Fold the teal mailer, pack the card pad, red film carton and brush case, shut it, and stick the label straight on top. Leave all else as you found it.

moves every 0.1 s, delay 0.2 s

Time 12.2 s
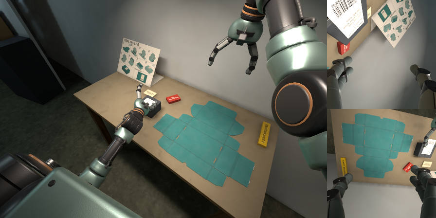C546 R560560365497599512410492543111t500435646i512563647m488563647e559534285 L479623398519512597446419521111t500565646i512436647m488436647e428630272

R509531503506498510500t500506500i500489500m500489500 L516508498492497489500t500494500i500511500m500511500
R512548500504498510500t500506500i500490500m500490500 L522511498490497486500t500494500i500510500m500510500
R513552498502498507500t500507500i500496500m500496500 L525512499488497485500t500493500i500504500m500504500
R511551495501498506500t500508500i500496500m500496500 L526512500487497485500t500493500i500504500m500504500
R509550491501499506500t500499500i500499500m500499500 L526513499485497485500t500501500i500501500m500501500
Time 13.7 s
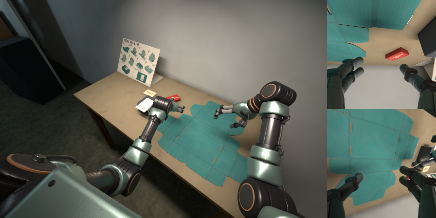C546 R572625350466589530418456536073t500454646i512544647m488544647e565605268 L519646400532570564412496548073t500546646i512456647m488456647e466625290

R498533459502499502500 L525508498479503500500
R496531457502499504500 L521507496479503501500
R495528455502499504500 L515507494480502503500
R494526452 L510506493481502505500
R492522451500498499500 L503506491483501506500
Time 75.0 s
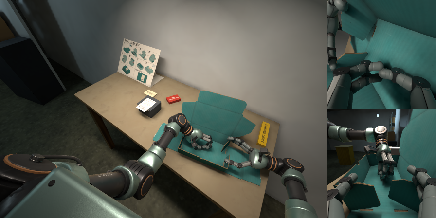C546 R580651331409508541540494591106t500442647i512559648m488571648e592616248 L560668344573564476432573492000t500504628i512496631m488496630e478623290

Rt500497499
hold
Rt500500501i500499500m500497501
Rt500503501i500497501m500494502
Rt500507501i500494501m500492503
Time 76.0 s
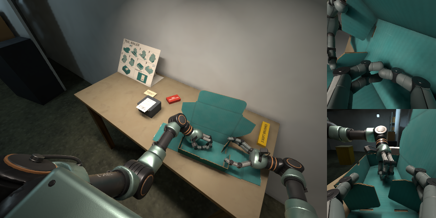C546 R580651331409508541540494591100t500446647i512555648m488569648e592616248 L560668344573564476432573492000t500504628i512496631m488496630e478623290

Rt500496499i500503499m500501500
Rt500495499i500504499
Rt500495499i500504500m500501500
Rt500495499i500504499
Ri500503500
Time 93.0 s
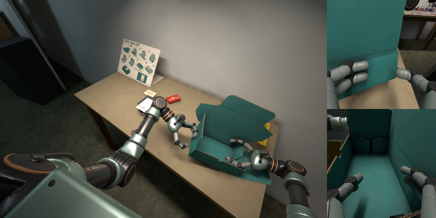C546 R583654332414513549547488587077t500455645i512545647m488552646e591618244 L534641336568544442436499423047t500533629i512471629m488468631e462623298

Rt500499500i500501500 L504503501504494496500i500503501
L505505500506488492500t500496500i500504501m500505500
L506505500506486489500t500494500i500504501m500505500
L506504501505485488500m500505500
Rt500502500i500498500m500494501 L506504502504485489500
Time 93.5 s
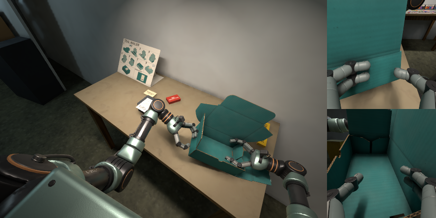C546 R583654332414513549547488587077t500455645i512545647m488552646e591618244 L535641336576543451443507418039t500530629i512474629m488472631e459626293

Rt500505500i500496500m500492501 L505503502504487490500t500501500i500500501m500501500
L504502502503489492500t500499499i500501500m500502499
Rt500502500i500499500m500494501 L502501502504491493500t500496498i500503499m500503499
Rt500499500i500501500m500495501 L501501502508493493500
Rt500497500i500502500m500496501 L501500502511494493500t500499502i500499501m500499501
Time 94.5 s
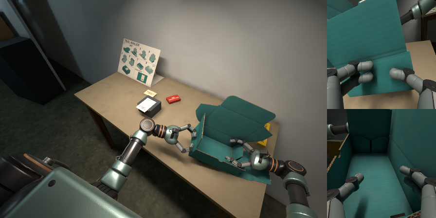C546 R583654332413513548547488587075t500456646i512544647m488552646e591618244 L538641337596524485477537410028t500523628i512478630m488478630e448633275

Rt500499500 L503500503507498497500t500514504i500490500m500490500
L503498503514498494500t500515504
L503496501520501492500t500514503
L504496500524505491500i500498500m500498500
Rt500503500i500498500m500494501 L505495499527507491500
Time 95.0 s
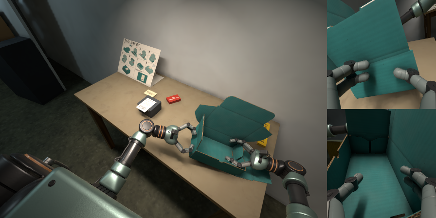C546 R583654332413513548547488587077t500454646i512545647m488552646e592617244 L538640338597521489480548414045t500532630i512470631m488470631e447633273

Rt500504500i500497500m500493501 L504495498528508491500t500503501
L504496496529510493500t500500501
Rt500501500i500499500m500494501 L505497495528511496500t500499500
Rt500499500i500501500m500495501 L506498495525512502500t500498500
Rt500498500i500502500m500496501 L507500495523513509500t500497501
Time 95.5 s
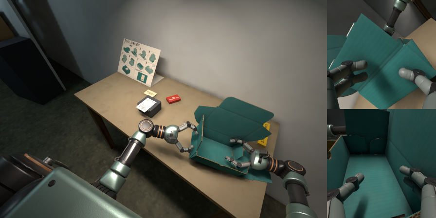C546 R582654332413512548547487588073t500457646i512543647m488552646e591617244 L538636336598513483480584450054t500539630i512468631m488468631e447633275

Rt500498500 L507503495519512515500t500497501
R494511496t500498500i500502500m500496501 L506506496516510519500t500498502
R493511496t500498500 L504510497513508519500t500499502
R492511497m500497501 L502512498512506517500t500499502
R491511497 L500514498510505512500
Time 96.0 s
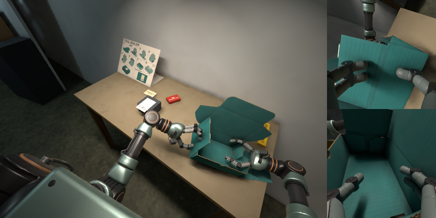C546 R582654332413512548547487588075t500456646i512544647m488552646e591617244 L540637333588539472458590491049t500534630i512468631m488468630e455631279

R491511497 L500514498508504508500m500499502
Rt500499500i500501500 Lt500499501
hold
L503503500m500498503
Rt500502500i500499500m500495501
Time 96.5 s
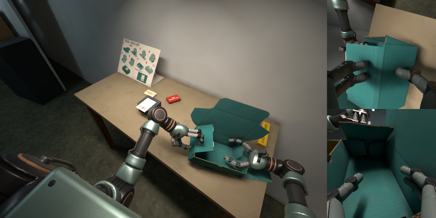C546 R581654333413513548546488588077t500454646i512545647m488552646e591618244 L539642332577559474441581509049t500534631i512468631m488469629e462631278

Rt500504500i500497500m500494501 L503504500500500501500
R494512496498500507500 L504508502501497501500
R494513496 L504512504502496501500m500498502
R495513496499499507500t500499500i500500501m500496501 L503514507502497499500m500498502
R496514496i500501500 L502516508503499498500
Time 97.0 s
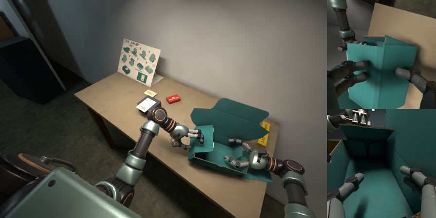C546 R581654333413513548546487588073t500457646i512543647m488551646e590618244 L539643332577560476441580509049t500534631i512468631m488468631e462631277

R496514496499500508500t500498500i500502500m500497501 L502517509505501498500
R496514495499501508500t500498500m500498501 L503518510506501498500t500498500
Rt500498500 L503518511506500498500
Rt500498500 L503518510506500498500m500501500
Ri500501500m500499500 L503515509507500500500t500499501
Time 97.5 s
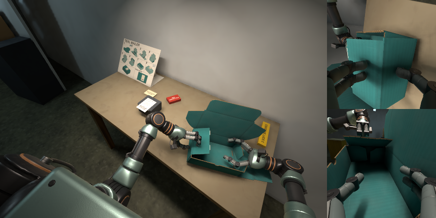C546 R581654333413513547545486588074t500456646i512544647m488550646e591617245 L538650336579559482443581515050t500534631i512468630m488466632e459632277

R498515494 L504511508508499501500m500502499
L506506507508498504500t500498501m500501499
L507502505508498506500i500502501m500501499
L507500504509498507500t500498500
L506501503508499506500
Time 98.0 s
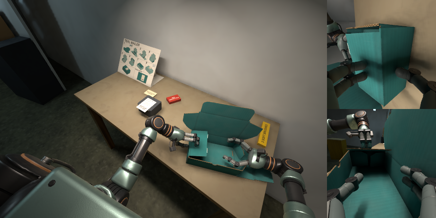C546 R581654334413513547545486588075t500455646i512545647m488549646e591617245 L538655340578561491442578525049t500534632i512467630m488467631e459632275

Rt500499500
Li500502500
hold
hold
R496515494 L504507501496500505500t500500501m500502500
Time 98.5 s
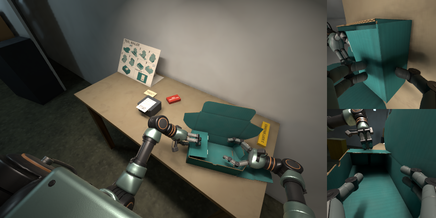C546 R581654334413513547545485588075t500455646i512545647m488549646e591617245 L538654341574568499436570532048t500533631i512467631m488468631e463632272

R495515494 L505512502492500510500t500501500i500501500m500505500
R495516495 L505514502491500511500
R494516495 L504515501492500510500t500500499m500505500
R493517494 L502517501492500508500t500499499m500500499
R493517494 L500517501493500506500t500495498i500503499m500503499
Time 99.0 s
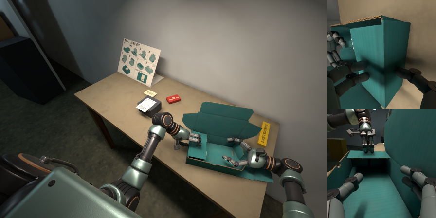C546 R580654334413514547545485588075t500455646i512545647m488549646e590618245 L539658341565575492428565526047t500534631i512468630m488472631e467631276

R492517494 L499516501495499506500
R491518494 L498515501497499506500t500497500
L498513501
L498511501t500499500
L497509502499500502500t500497498i500504500m500506499
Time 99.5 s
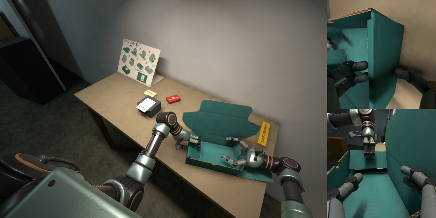C546 R578654335413514547545485588076t500454646i512545647m488551646e589618245 L538664341558580486422559521043t500530630i512470630m488471630e470629279

L497507502499500503500t500496498m500507499
L497505502i500504500
L497504501t500496499i500504499m500507499
L496503502499500499500t500496499i500504499m500507499
L497503502499500498500t500496499i500504499m500507499
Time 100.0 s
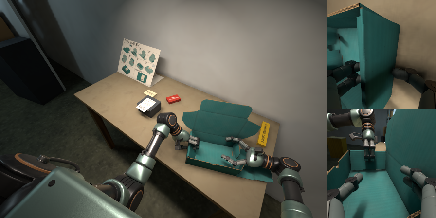C546 R578654335413515547545485588077t500454646i512545647m488551646e589618245 L537666342556582486421558521036t500527628i512473630m488474630e470629280

Lt500496499i500505499m500507498
Lt500496499i500505499m500507498
R500501501500500500500 L500501501500500500500t500496499i500505499m500508498
Lt500495499i500505499m500508498
Rm500498501 Lt500494499i500506499m500509498
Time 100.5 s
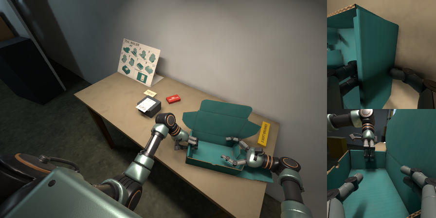C546 R578654335413516546544484588077t500454646i512545647m488551646e589618245 L536666342558580486422559521026t500522627i512478629m488479629e468629280

hold
Lt500492498i500507498m500510497
R499501498t500501500i500499500m500498500 L500501499t500491497i500508497m500511496
R499502499t500503500i500497500m500496500 L500502499499500500500t500490496i500508497
R499504498t500504500 L499503499499500501500i500509497m500512495
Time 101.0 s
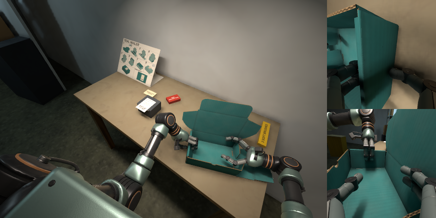C546 R578653334413516547544484588076t500454646i512545647m488550647e588618244 L536666341557581486422559521025t500522628i512479630m488480630e468629278

R499506498t500502500i500498500 L499504499499500502500t500489496
R499509498i500501500m500499501 L498505499499500503500
R499511498t500498500 L497506499t500488495i500509496m500513495
R499512498 L496505500499499499500
R498513497t500498500m500499500 L495504500498499496500
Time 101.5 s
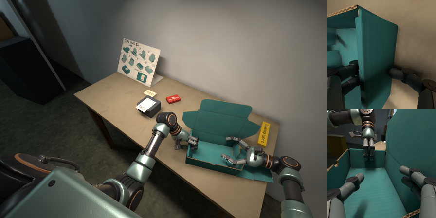C546 R578654335413516547544483588072t500457646i512543647m488548647e589618245 L536666342555583486420556521024t500521628i512480630m488480630e469629279

Rt500498500i500501500m500501500 L494503501497500495500
Rm500501500 L494503501497500495500t500491496i500512495m500515493
Ri500501500 L493502501498500494500
Ri500501500 L492501501498500494500t500493497i500513493m500517491
L491501502497500494500
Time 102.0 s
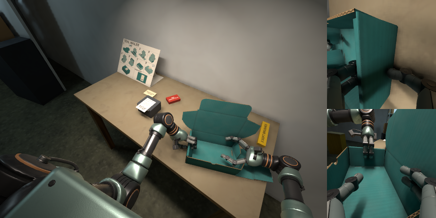C546 R578654336414518547544481588075t500454646i512544647m488548647e588618246 L535666342560578485424562520023t500518627i512478632m488478633e466629281

L491500503498500495500
Ri500501500
hold
Lt500494499i500515491m500518489
hold
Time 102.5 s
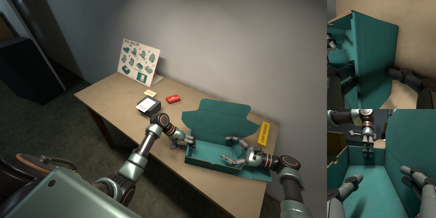C546 R578655336414519547544481588075t500454646i512545647m488548647e588618245 L534666342565574483429568519023t500518626i512477633m488478633e462630281

hold
hold
R497511497498501506500 L495501504499501499500
R496511498498502506500 L496501506499502499500
R494511499498503507500 L495501510499504499500
R492511500498505507500 L493501514499505498500
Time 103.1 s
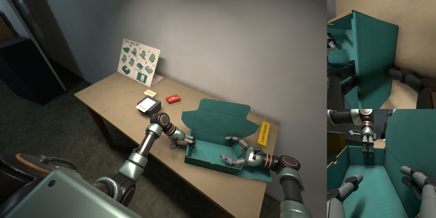C546 R578655336414519548545481587075t500454646i512545647m488548647e588619245 L534666343565574483428567519023t500518626i512477632m488478633e462630282

R490512502498506506500 L492500517499506498500t500494500m500518488
R489512502498506506500 L491500518499507499500
R489511502499507506500 L491501519499507499500
R490511502499507507500 L491501518499507499500
R490511502499506507500 L492501517500506499500
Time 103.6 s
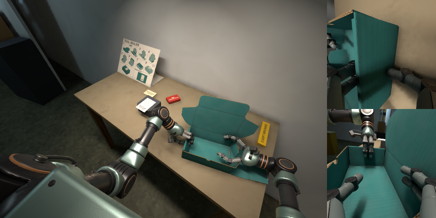C546 R575655338419519556553481583076t500454646i512545647m488548647e584622240 L533666349563574476431567526023t500518626i512478632m488478633e462627291

R491512502499505506500 L493501515500505500500t500495501i500515490
R494513500499503506500 L496503509503503506500
R496515498 L499506504506501514500
L500509501508500518500
L501511500508500519500
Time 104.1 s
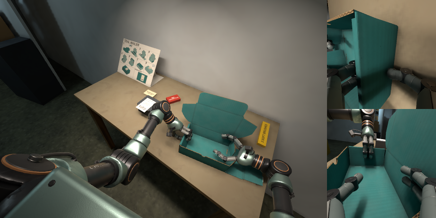C546 R573655341424519563560481578076t500454646i512545647m488549647e580626237 L531666355555579473429561535022t500518627i512479631m488479632e465622299

L502514500508500519500i500511494m500515492
L503516499508500518500t500491496i500508498m500511497
Rm500499500 L502515500504500511500
Rm500498500 L501513500500500505500
Ri500499500 L500512500
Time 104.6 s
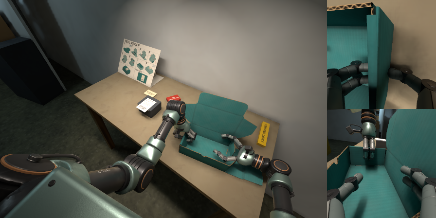C545 R573655341424519562559481578076t500454646i512545647m488550646e580625238 L532668356527596489414529542019t500519627i512482627m488483628e478621295

Rt500501500
Rt500502500m500498501
R498516498i500499500 L501514499499500501500
R498517498 L501516499499500502500
Rt500499500 L501519498499500503500
L501521498499500503500
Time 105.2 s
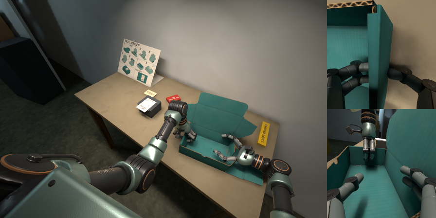C545 R573655341424519562559481578074t500456646i512545647m488549646e581625238 L532668356525596489413527542019t500518626i512482628m488482628e480621294

Ri500501500m500499501 L501522498499500503500
L501522498499499503500
R498517497t500499500m500499500
L500516498
L499509498498500500500
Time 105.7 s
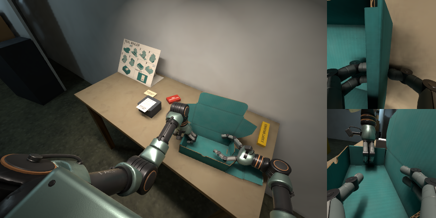C545 R573655341424520562559481578075t500455646i512545647m488549647e581625238 L532671356522597492412523542021t500519625i512480628m488481629e481620293

R498517497 L499504499497500499500
Rt500499500 L498503499496500496500
L498502500495500493500
R498517496499501508500 L498501500495500491500t500490496i500509497m500512496
L498501501494500491500
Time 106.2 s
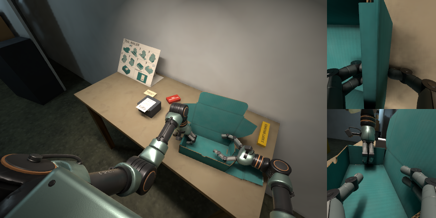C546 R573655341424520562559480578075t500454646i512545647m488549646e580625237 L532671355524597489413526541019t500519627i512482629m488482630e480621292

L498500501494500491500t500490496i500510497m500513495
L498500501495500491500
L498499501495500490500t500490496i500510496m500513494
R497517495 L498500501495500490500
L498500501494500490500
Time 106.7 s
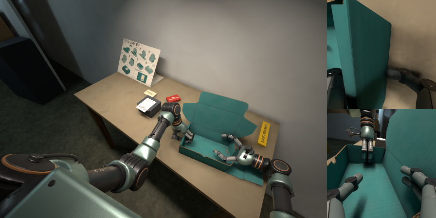C546 R573655341425520563560480578076t500454646i512545647m488548646e580626237 L531670355538591482418543539014t500516627i512484630m488485631e473622295

L497500501494499491500
Rt500501500 L497501501496499493500
L498502501
L498502501498500497500
hold
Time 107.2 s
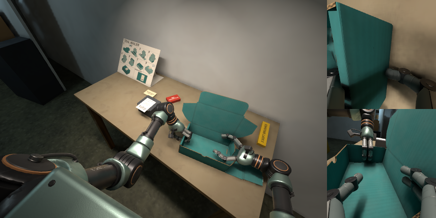C546 R573655341425520563559480578076t500454646i512545647m488549646e580626237 L531669355550584477424555536012t500516627i512486630m488486631e468622297

hold
R497517494t500506500i500494500m500498501 L498501502504500495500t500490495i500509494
R496516493t500514498i500488499m500493500 L498499503509500493500
R496516492t500521496i500482498m500486500 L498498504512500493500
R495516492t500519496i500484498m500484500 L498497505512500494500
Rt500507499i500494500m500491501 L498497503508499495500
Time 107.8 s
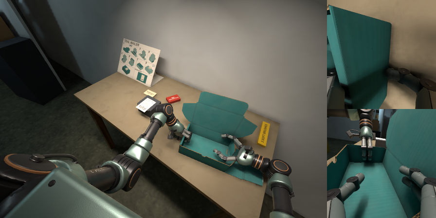C546 R572655341425520563559480578067t500460646i512540647m488548646e579626236 L531669355552584482426554539010t500514627i512486630m488487631e466624294

Rt500496501i500503500m500498501 L499498503505500496500t500493497m500511492
Rt500490502i500508501m500501501 L500501504509500494500
Rt500490502i500508501m500501501 L501504505515500491500
Rt500491502i500507501m500501501 L501507504516500490500
Rt500493501 L501511504515500491500
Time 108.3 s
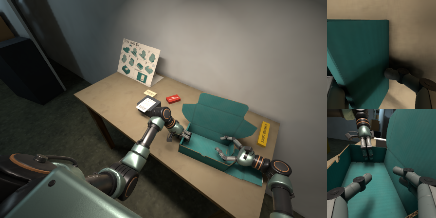C546 R572655340424520562559480578049t500471644i512531646m488543646e579626236 L531668357557582496429552548009t500514626i512486630m488488632e464627288

Ri500503500m500500501 L501516504512501493500
Rt500496500i500503500m500499500 L501521502509501494500t500492497i500508497m500510493
Rm500499500 L500522501
R497516497
Rt500498500
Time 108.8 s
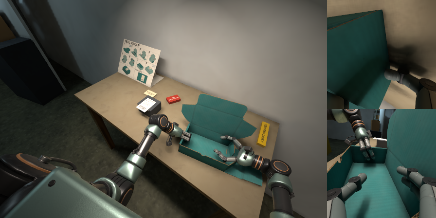C545 R572655340424520562559481579064t500462645i512538646m488548647e580626238 L532668360564575513433547557010t500513625i512485628m488488631e461631282

Ri500501500m500498500
hold
hold
Rt500501500
Ri500499500m500497501 L500521500t500495499i500506498m500507495
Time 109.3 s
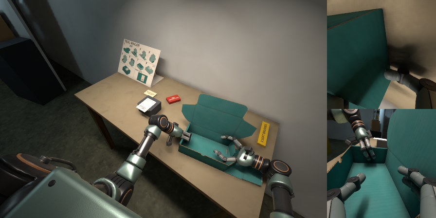C545 R572655340424520562559481579068t500460646i512540646m488549646e580626238 L532668360564575514433547557010t500513625i512485628m488488631e461631282

L503517500503503496500t500499500i500502500m500502499
L506512500t500501500i500499500m500499500
Rt500499500 L507506500503503496500t500502500i500498500m500498500
Ri500501500m500498500 L506499500503503497500t500503501i500498500m500496500
L503490498500501501500t500504501i500497500m500494500
R497514496 L500481497496498507500t500506503i500494501m500492499
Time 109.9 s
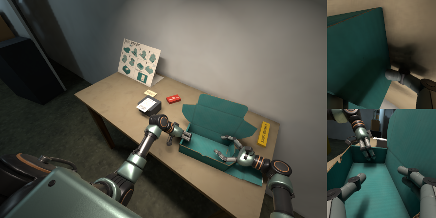C545 R573655340424520562559481579066t500461646i512539646m488548646e580626237 L533668359565575513435547559014t500515624i512482629m488487631e462630281

R497508495t500499500 L499477497491496515500t500507504i500496502
R497502495 L499478498488496520500t500505503i500499501
R498495496 L498480498488496523500t500502502i500501501
R498489496 L496481497489497525500
R499484496 L493482498490497523500
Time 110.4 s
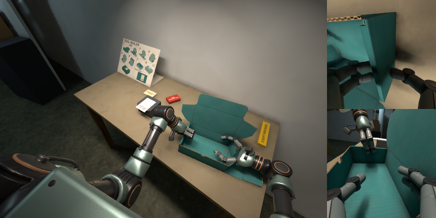C546 R572654338424519562559482578067t500460646i512540646m488548646e579626234 L532659357550586506425540552028t500523629i512477630m488479631e469627284

R503483494t500498500i500501500m500493501 L492483500490496518500
R515489488 L499486497488488505500
R526494482m500495500 L510488493485479493500
R533497479501498501500m500498500 L522492488483474487500
R534497478501496503500 L531494484482475486500
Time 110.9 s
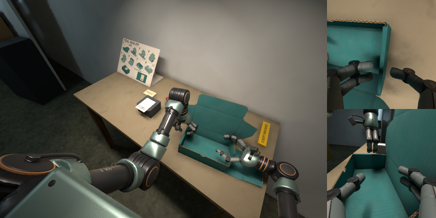C546 R574648335424515563561485578066t500458646i512540646m488543647e580627229 L529650356521597490410523536028t500523629i512478630m488478631e481618294

R534496477502493505500 L535501481483480487500
R534496474502490506500 L534509481486485490500
R532496473502489507500 L528523485492492493500
R528495475503489506500 L522534488496497496500
R516496484502493504500 L515537490498500496500
